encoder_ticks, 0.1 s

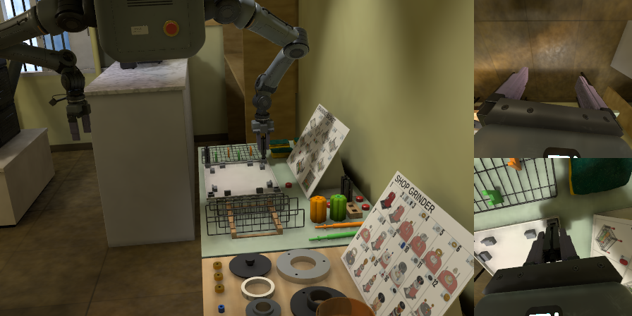R joints 32 61 -74 82 -49 -19 -75, 349 -441 84, 0 -1 -100, -10 -100 1, 27. L joints 45 73 -80 131 -71 -31 35, 250 311 251, 0 0 -100, 96 -28 0, 94. Torso joints 617. Base. Camera -1559 19 742, 93 -16 -34, -19 -98 -4
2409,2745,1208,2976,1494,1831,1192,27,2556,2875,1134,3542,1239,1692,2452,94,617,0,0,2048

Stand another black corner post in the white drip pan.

2407,2735,1205,2962,1501,1832,1185,0,2556,2875,1134,3542,1239,1692,2451,94,617,0,0,2048
